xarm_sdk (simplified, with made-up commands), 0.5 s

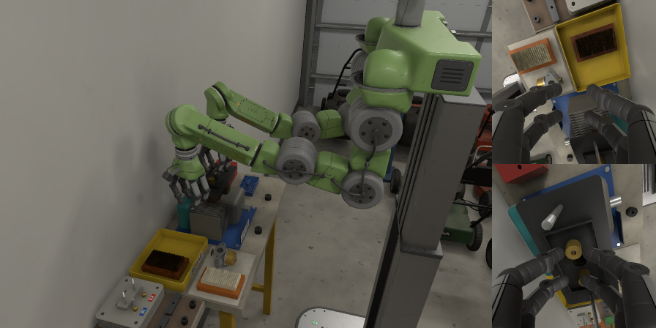R 556 -6 1086, 5 15 -99, -95 30 0, 22, tips 19 -19 147, 18 19 147, -18 15 145, -18 -15 145. L 550 216 1109, 0 0 -100, 94 -34 0, 28, tips 18 22 147, 18 -22 146, -18 -22 146, -18 21 147. Base. Camera 156 1040 1771, 23 -83 -51, -96 -27 0
right.set_servo_cartesian([555.8, -5.6, 1085.7, 180.0, 9.1, -107.4])
right.set_gripper_position(146)
right.move_thumb(19.0, -18.7, 146.8)
right.move_index(18.4, 19.0, 146.8)
right.move_middle(-18.4, 15.4, 145.4)
right.move_ring(-18.4, -15.2, 145.3)
left.set_servo_cartesian([549.8, 215.9, 1109.3, -179.9, -0.2, 70.3])
left.set_gripper_position(188)
left.move_thumb(18.2, 21.9, 146.8)
left.move_index(18.4, -22.0, 146.4)
left.move_middle(-18.4, -21.6, 146.3)
left.move_ring(-18.4, 21.4, 146.6)
base.move(0.0, 0.0, 0.0)

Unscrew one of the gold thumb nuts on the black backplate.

right.set_servo_cartesian([565.2, -13.2, 1076.8, 180.0, 9.0, -152.2])
right.set_gripper_position(2)
right.move_thumb(18.1, -9.4, 144.3)
right.move_index(18.4, 6.6, 143.2)
right.move_middle(-18.4, 7.4, 143.4)
right.move_ring(-18.4, -7.2, 143.4)
left.set_servo_cartesian([549.6, 215.9, 1109.4, -179.9, -0.2, 70.3])
left.set_gripper_position(191)
left.move_index(18.4, -22.4, 147.0)
left.move_middle(-18.4, -21.7, 146.6)
left.move_ring(-18.4, 21.7, 146.7)
base.move(0.1, -0.2, 0.0)
